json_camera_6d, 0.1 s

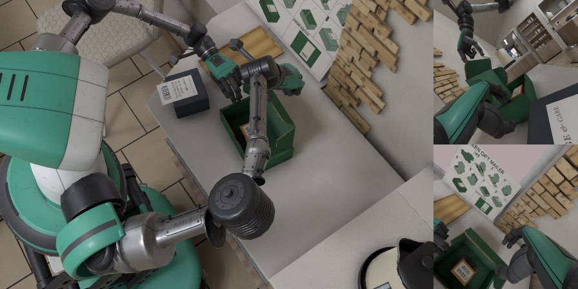R 160 -136 1222, -2 46 89, 79 -53 30, 45, tips 15 17 124, 24 77 125, 6 77 125, -10 40 66, -22 39 60. L 45 -148 1452, 40 77 49, -44 -31 84, 40, tips 15 -19 124, 24 -75 125, 7 -75 125, -10 -41 66, -22 -39 60. Base. Camera 2041, -5 -42 -90
{"right": {"position": [0.160, -0.136, 1.222], "rotation": [-0.608, -0.709, 0.357, 0.793, -0.531, 0.299], "gripper": 0.045, "thumb": [0.015, 0.017, 0.124], "index": [0.024, 0.077, 0.125], "middle": [0.006, 0.077, 0.125], "ring": [-0.010, 0.040, 0.066], "little": [-0.022, 0.039, 0.060]}, "left": {"position": [0.045, -0.148, 1.452], "rotation": [-0.804, 0.556, -0.210, -0.437, -0.313, 0.843], "gripper": 0.040, "thumb": [0.015, -0.019, 0.124], "index": [0.024, -0.075, 0.125], "middle": [0.007, -0.075, 0.125], "ring": [-0.010, -0.041, 0.066], "little": [-0.022, -0.039, 0.060]}, "base": [0.000, 0.000, 0.000]}

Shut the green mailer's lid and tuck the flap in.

{"right": {"position": [0.163, -0.174, 1.256], "rotation": [-0.600, -0.707, 0.375, 0.800, -0.518, 0.303], "gripper": 0.045, "thumb": [0.015, 0.017, 0.124], "index": [0.024, 0.077, 0.125], "middle": [0.006, 0.077, 0.125], "ring": [-0.010, 0.040, 0.066], "little": [-0.021, 0.039, 0.060]}, "left": {"position": [0.045, -0.143, 1.463], "rotation": [-0.803, 0.559, -0.209, -0.437, -0.312, 0.843], "gripper": 0.041, "thumb": [0.015, -0.019, 0.124], "index": [0.023, -0.074, 0.125], "middle": [0.007, -0.075, 0.125], "ring": [-0.010, -0.041, 0.066], "little": [-0.021, -0.038, 0.059]}, "base": [0.000, 0.000, 0.000]}
